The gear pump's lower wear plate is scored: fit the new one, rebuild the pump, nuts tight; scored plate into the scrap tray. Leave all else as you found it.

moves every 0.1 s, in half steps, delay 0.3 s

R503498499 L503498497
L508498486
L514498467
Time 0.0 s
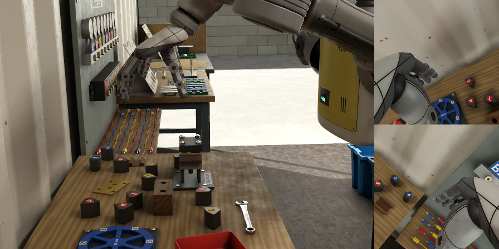C514 R482561646500600500401500487104t509490633i525612635m507613635r489613631e580465663 L483550508500600500599500513104t509510633i525388635m506387635r489387631e533499427

L524498439
L533500412
L540498395
L544498388
L544498388
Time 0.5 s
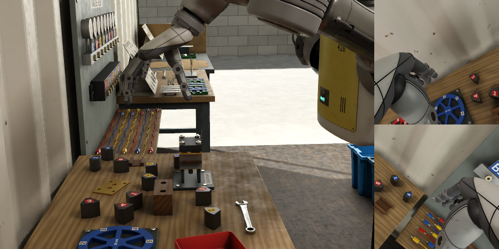C514 R482561646500600500401500487104t509490633i525612635m507613635r489613631e580465663 L487550497500600500599500513104t509510633i525388635m506387635r489387631e541500417

L543500390
L543498390
L543498390
L542498392
L540500395
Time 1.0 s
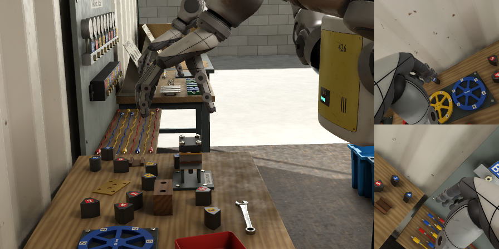C514 R482561646500600500401500487104t509490633i525612635m507613635r489613631e580466663 L497550471500600500599500513104t509510633i525388635m506387635r489387631e564502400

L535500413
L525498437
L514498462
hold
hold
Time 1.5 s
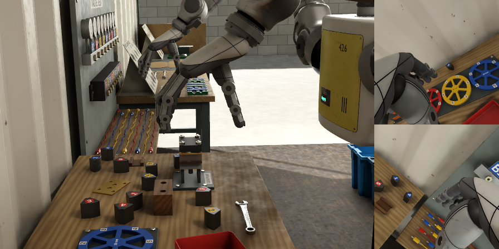C514 R482561646500600500401500487104t509490633i525612635m507613635r489613631e580466663 L507550444500600500599500513104t509510633i525388635m506387635r489387631e599502390

hold
hold
hold
L504498500
L504498500
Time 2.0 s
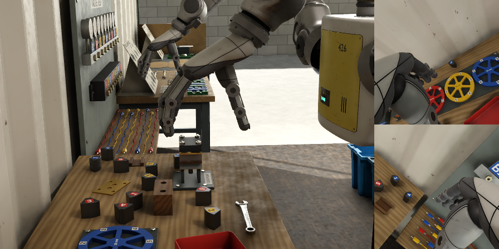C514 R482561646500600500401500487104t509490633i525612635m507613635r489613631e580466663 L507550442500600500599500513104t509510633i525388635m506387635r489387631e601502390

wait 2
R503496499 L504496502
R504488500e496490498 L504488502e499486502
R504476500e496478498 L503476499e499472502
R502462501e496464500 L503460499e497462501
R502450501e498456499 L502450501e496458500
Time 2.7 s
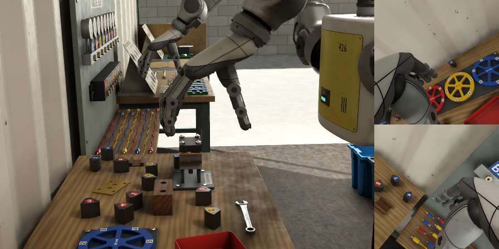C514 R482561646500600500401500487104t509490633i525612635m507613635r489613631e580465663 L508550442500600500599500513104t509510633i525388635m506387635r489387631e601502390

R502442501e502452496 L502444501e496456500
R504448502e501456498 L502450501e496458500
R502456501e497458501 L503456499e498458499
R503460499e495460502 L502458501e498458499
R503458499e496458500 L502456501e498458499
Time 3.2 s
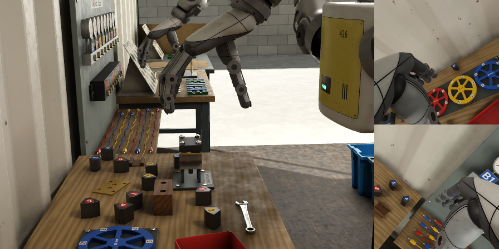C514 R482550646500600500401500487104t509490633i525612635m507613635r489613631e580456663 L507539442500600500599500513104t509510633i525388635m506387635r489387631e601492391

R504456502e496458498 L504456502e498458499
R504458502e496458500 L504458500e498460499
R503456499e496458500 L503458499e496458498
R503462499e493460501 L502462501e496458500
R502474501e490466502 L502474501e496464498
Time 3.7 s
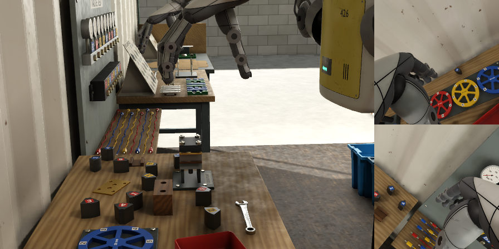C514 R482539646500600500401500487104t509490633i525612635m507613635r489613631e581445663 L508528442500600500599500513104t509510633i525388635m506387635r489387631e601481391

R502488501e492484503 L502488501
hold
hold
hold
hold
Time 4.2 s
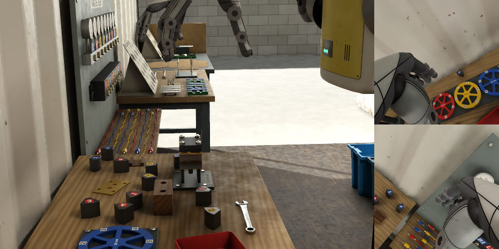C514 R482532646500600500401500487104t509490633i525612635m507613635r489613631e580436663 L508520442500600500599500513104t509510633i525388635m506387635r489387631e601472390

B499501499
B495509495
B487522487
B480535478
B475544472
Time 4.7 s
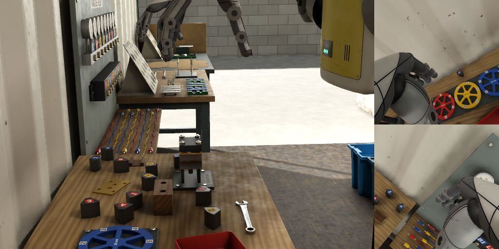C514 R483532646500600500401500487104t509490633i525612635m507613635r489613631e581436662 L507520442500600500599500513104t509510633i525388635m506387635r489387631e601472390

B472548471
B473546472
B478538477
B486525484
B494510493
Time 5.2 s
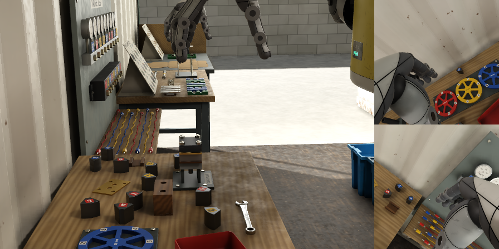C514 R507530637500600500400500496104t509490633i525612635m507613635r489613631e602435649 L514520432500600500600500504104t509510633i525388635m506387635r489387631e603472375

hold
hold
hold
R509492493
hold
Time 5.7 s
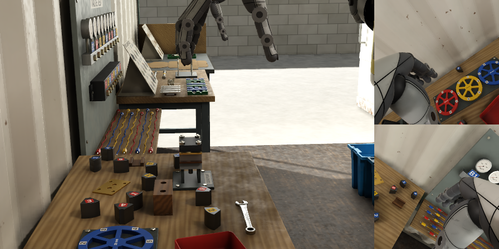C514 R515532636500600500400500500104t509490633i525612635m507613635r489613631e615436640 L514520430500600500600500500104t509510633i525388635m506387635r489387631e600472367

hold
hold
hold
hold
hold
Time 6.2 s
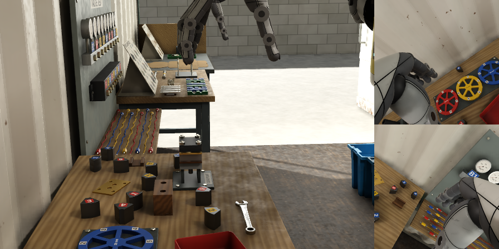C514 R516531634500600500400500500104t509490633i525612635m507613635r489613631e615436640 L516520428500600500600500501104t509510633i525388635m506387635r489387631e602472366

hold
R504496500499500502500
R503496503498500504500
R501496507495500507500
R501496509492500508500e515518520
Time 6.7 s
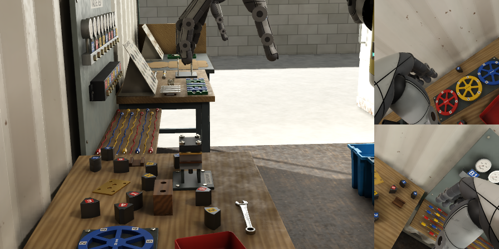C514 R516531635500600500400500500104t509490633i525612635m507613635r489613631e615436640 L515520429500600500600500500104t509510633i525388635m506387635r489387631e602472366

R502496510492500509500e518522523
R502496510491500511500e522528529
R499500508487500514500e524538534
R495504507485500515500e523546538
R492510503485498515500e519554543
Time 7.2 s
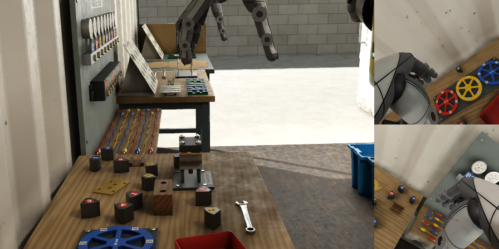C514 R515530637492599493400492500104t509490633i525612635m507613635r489613631e621442646 L515520429500600500600500500104t509510633i525388635m506387635r489387631e601472366

R489516495485496515500e513562545
R484522487486494513500e503568545
R480526476486494513500e494572543
R474532465486492512500e483572540
R471538451487488510500e470572535
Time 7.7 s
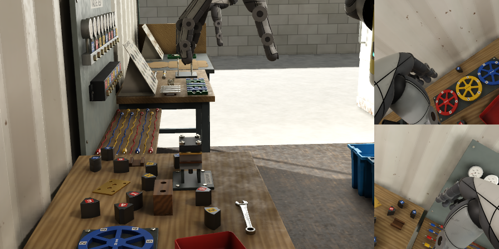C514 R512533636481596480402480500104t509490633i525612635m507613635r489613631e625453654 L515520429500600500600500500104t509510633i525388635m506387635r489387631e601472366

R468540438490486509500
R467542425493482506500
R466542411496480505500
R469542404497476501500
R474538398503474499500e417532501
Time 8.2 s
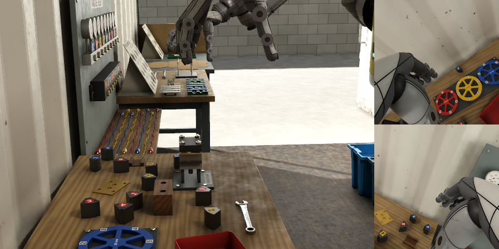C514 R504542624475591467404471492104t509490633i525612635m507613635r489613631e620471664 L515520429500600500600500500104t509510633i525388635m506387635r489387631e601472366

R481532392508470497500e409516489
R494536393512468497500e409508483
R499532400516470498500e412500477
R504528410519470497500e414490472
R510524421519470495500e420480468
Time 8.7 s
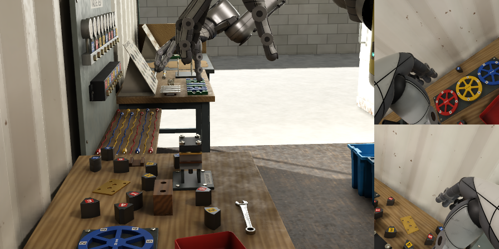C514 R497554598485592464409472469104t509490633i525612635m507613635r489613631e600482666 L515520429500600500600500500104t509510633i525388635m506387635r489387631e601472366

R515522435521470496500
R519518445522472499500
R521516457522474499500
R520512469522476499500
R518508479520480498500
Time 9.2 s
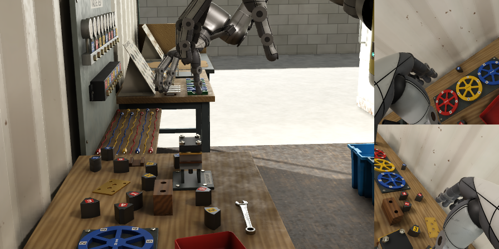C514 R499561577496597478421483441104t509490633i525612635m507613635r489613631e580479659 L515520429500600500600500500104t509510633i525388635m506387635r489387631e602472366

R514506487518484499500
R512506492514486497500
R511504496512490498500
R507500499509494499500
hold
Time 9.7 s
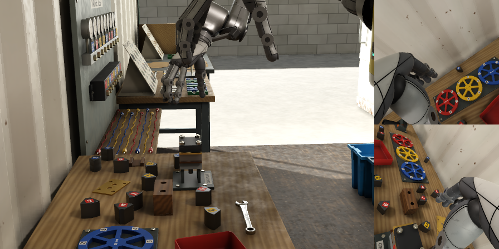C514 R503565571500600496434497425104t509490633i525612635m507613635r489613631e568468649 L515520429500600500600500500104t509510633i525388635m506387635r489387631e602472366

R504498500
hold
hold
hold
hold
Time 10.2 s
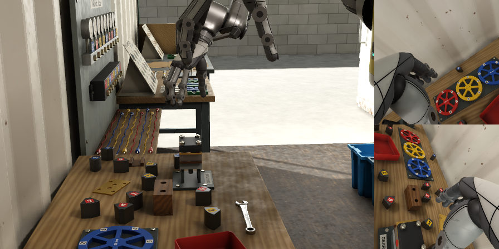C514 R504565571500600500436500423104t509490633i525612635m507613635r489613631e567466647 L515520429500600500600500500104t509510633i525388635m506387635r489387631e602472366

hold
R504498500
hold
R504498502
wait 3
Ri499500500m500495500r500499500
Ri496500500m499469495r499481501
Ri494500500m499443473r499449488
Ri493500499m500445455r500435456
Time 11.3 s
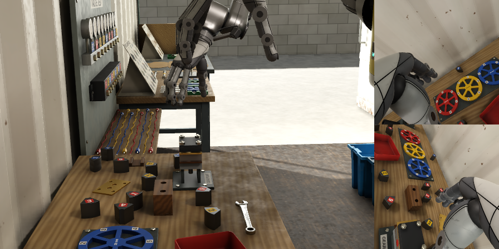C514 R504565571500600500436500423104t509490633i525612635m506612635r489613631e567466648 L515520429500600500600500500104t509510633i525388635m506387635r489387631e602472366

Rm501469454r501455445
Rm500491473r502483459
Rm501498490
Rm500500496r501499493
Rt501503501i500501500r500501495
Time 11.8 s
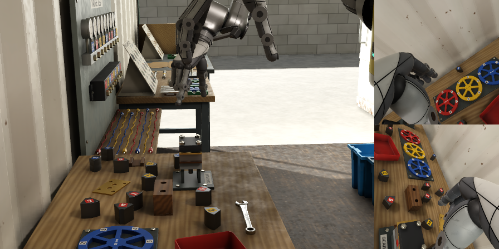C514 R504565571500600500436500423071t509490633i517608636m506547584r489543579e567466648 L515520429500600500600500500104t509510633i525388635m506387635r489387631e602472366

R504502502500504500500t501507501i500498500
R504506502500510500500t502510501i500495500
R503506503500514500500t502510500i500491500
R502506505499516502500t502509500i500490500
R502506505499516502500t502509498i500490497
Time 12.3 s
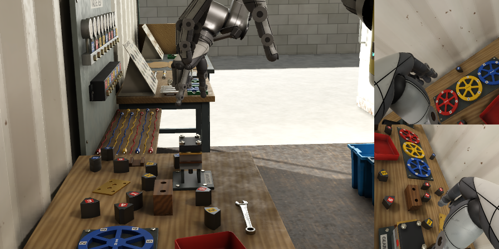C514 R504565571500600500435500424065t509495634i517606636m506547580r489544571e567467648 L515520429500600500600500500104t509510633i525388635m506387635r489387631e602472366

R505508504500516500500t502510494i499490493
R505510504500522500500t503510491i500490490
R505512504500528500500t502510490i500491491
R504514506499532502500t502509494i501491495
R503514508499532502500t502509497i501491498
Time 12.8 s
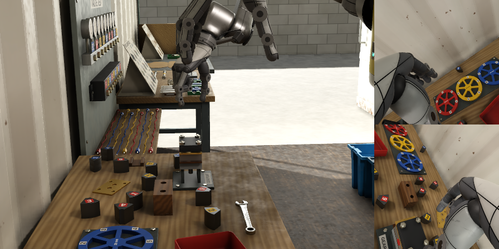C514 R504567572500600500424500435040t513512630i516589631m506547580r489544571e569473652 L515520429500600500600500500104t509510633i525388635m506387635r489387631e602472366

R503514508499534502500i501490499
R504514506500534500500t501504500i501494500
R505516504500532500500t500503500i500495500
R505518504500534500500t500504500i500496500
R504516506500534500500t501504500
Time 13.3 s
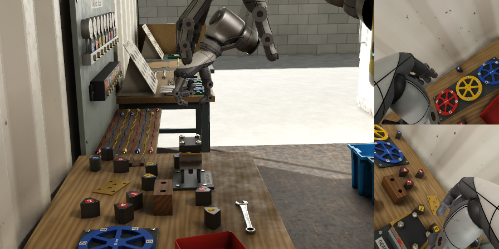C514 R505572574500600500407500463019t515525622i518573624m506547580r489544571e568483654 L515520429500600500600500500104t509510633i525388635m506387635r489387631e602472366

R506516507502534501500t501505500
R506516507502536501500t500502499i500498499e473516486
R504516506500536500500t500504499i501494498m500500499r500500499e472516484
R504516506500534500500t500501500i500499500m500500501r500499500e471514481
R504516506502532501500t500503500i500498500m501500500
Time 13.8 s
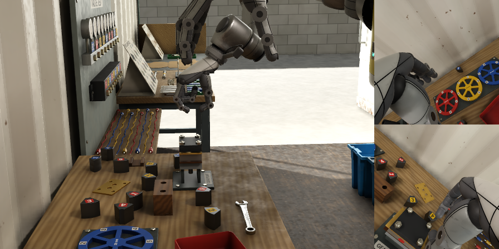C514 R505576575500600500400500494011t516531622i518570624m506547580r489544571e563489652 L515520429500600500600500500104t509510633i525388635m506387635r489387631e602472366

R505516504502530501500t500500501i500502501m500500501r500500501
R504514506500532500500
R504514506500532500500
R504514506502530501500
R505512504502524501500
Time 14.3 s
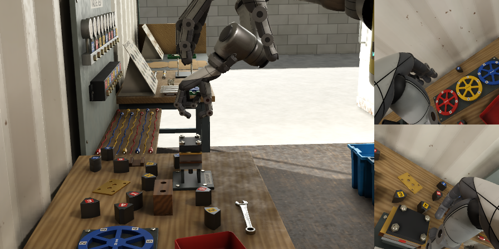C514 R506580576500600500402500521008t517533622i518568624m507547580r489543571e558492649 L515520429500600500600500500104t509510633i525388635m506387635r489387631e602472366

R503508503500518500500
R503506503500516500500
R503504503500514500500
R504506502500514500500
R503506503500512500500e488500488
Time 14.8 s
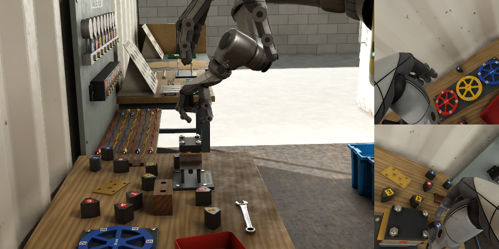C514 R506584578500600500409500542009t517532623i519569624m507547580r489544572e553497645 L515520429500600500600500500104t509510633i525388635m506387635r489387631e602472366

R503502503502508501500
hold
hold
hold
R502502501
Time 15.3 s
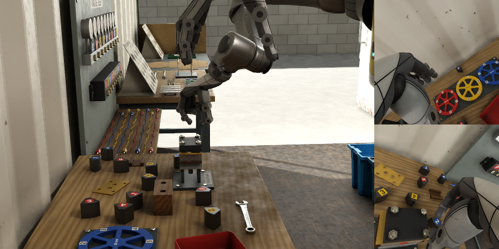C514 R506585578499600501414499552009t517532623i519569624m507547580r489544572e550497643 L515520429500600500600500500104t509510633i525388635m506387635r489387631e602472366

R504506500
R506508501
R507510499
R506510501
R506510501
R504510502
